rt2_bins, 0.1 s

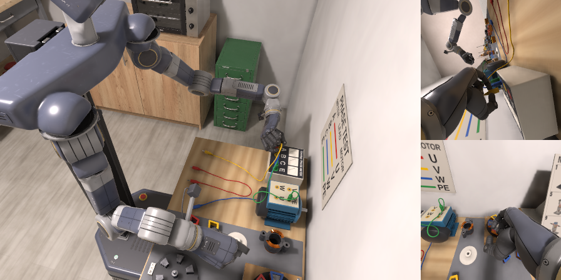R 497 -280 1009, 28 47 -84, 93 -34 12, 9, tips 17 30 106, 18 64 108, 6 44 74, -10 41 66, -21 39 60. L 613 139 931, 70 -58 -41, 62 79 -5, 1, tips 19 -35 106, 20 -57 108, 6 -46 62, -11 -44 55, -22 -42 50. Base. Camera 498 -592 1743, -14 66 -74, 97 23 1

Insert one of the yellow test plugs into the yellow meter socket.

0 128 128 128 128 128 128 231 128 128 128 128 128 128 128 128 128 128 128 128 128 128 128 128 128 127 128 128 128 255 128 128 128 128 128 128 128 128 128 128 128 128 128 128 128 128 128 128
